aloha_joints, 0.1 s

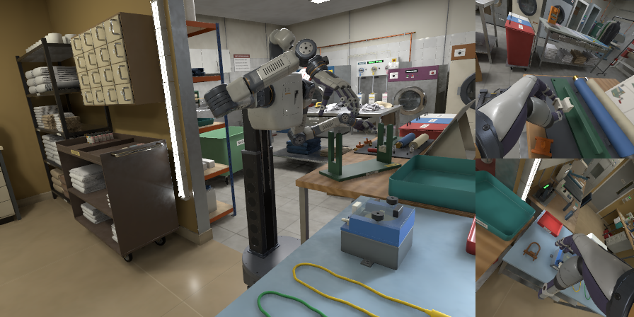R joints 89 72 -63 114 -104 86 -140, 518 -340 325, 0 0 -100, 100 0 0, 96, tips 15 -12 123, 21 106 124, 4 106 125, -13 107 122, -28 104 102. L joints -24 15 60 111 38 -46 60, 327 658 71, 83 -3 -56, -4 -100 0, 10, tips 15 -29 124, 15 -64 125, 7 -45 63, -10 -42 56, -22 -42 51. Torso joints 730. Base. Camera 920 -1245 444, -67 70 -26, 73 67 -8
[-0.420, 0.264, 1.046, 1.944, 0.656, -0.797, 1.049, 0.11, 0.015, -0.029, 0.124, 0.015, -0.064, 0.125, 0.007, -0.045, 0.063, -0.010, -0.042, 0.056, -0.022, -0.042, 0.051, 1.553, 1.263, -1.101, 1.994, -1.813, 1.496, -2.447, 1.00, 0.015, -0.012, 0.123, 0.021, 0.106, 0.124, 0.004, 0.106, 0.125, -0.013, 0.107, 0.122, -0.028, 0.104, 0.102, 0.730, 0.000, 0.000, 0.000]

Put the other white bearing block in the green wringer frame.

[-0.465, 0.351, 1.080, 2.019, 0.747, -0.897, 1.077, 0.00, 0.017, -0.049, 0.118, 0.019, -0.044, 0.118, 0.007, -0.044, 0.063, -0.010, -0.043, 0.056, -0.021, -0.041, 0.052, 1.552, 1.264, -1.101, 1.996, -1.814, 1.495, -2.446, 1.00, 0.015, -0.012, 0.123, 0.021, 0.106, 0.124, 0.004, 0.106, 0.125, -0.013, 0.107, 0.122, -0.028, 0.104, 0.102, 0.731, 0.000, 0.000, 0.000]
